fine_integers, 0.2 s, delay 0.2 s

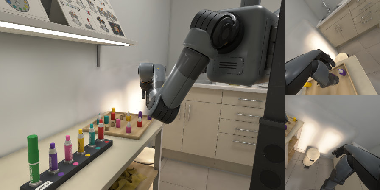R 380 -425 282, 0 -1 -100, 100 -1 0, 96, tips 17 -13 122, 29 106 123, 6 107 125, -18 107 121. L 522 -1 102, 0 0 -100, -63 77 0, 31, tips 17 -23 124, 26 -70 125, 6 -70 125, -13 -40 67. Base. Camera -230 813 358, 69 -70 -18, -71 -71 4
38005,-42463,28179,22270,22087,-74,9600,1683,-1271,12193,2906,10597,12349,560,10701,12461,-1797,10680,12108,52250,-125,10199,10564,-29581,-47,3102,1720,-2260,12401,2563,-7009,12451,560,-7015,12457,-1311,-4033,6673,0,0,0

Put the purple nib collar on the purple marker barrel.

37991,-42445,28192,22271,22093,-65,9600,1682,-1267,12195,2905,10594,12350,560,10697,12462,-1797,10676,12109,52753,-2011,9813,10409,-29669,66,3111,1755,-2235,12413,2557,-7027,12454,560,-6980,12403,-1317,-4037,6655,-8,9,-2
